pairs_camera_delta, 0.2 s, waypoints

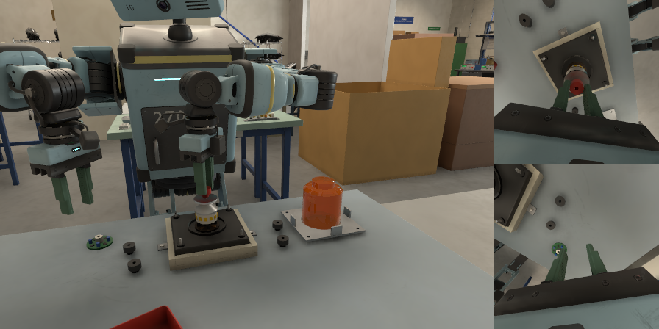R -320 72 622, 2 95 32, -37 30 -88, 37. L -91 47 716, 1 95 31, 33 -30 90, 25. Base. Camera 404, -1 -95 -31

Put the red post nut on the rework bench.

R: position x=+0 y=+0 z=+0 | L: position x=-1 y=+0 z=+0 rotation rx=-0.4 ry=-27.1 rz=-9.0 grip=-25 | base forward=+0 left=+0 turn_left=+0.0
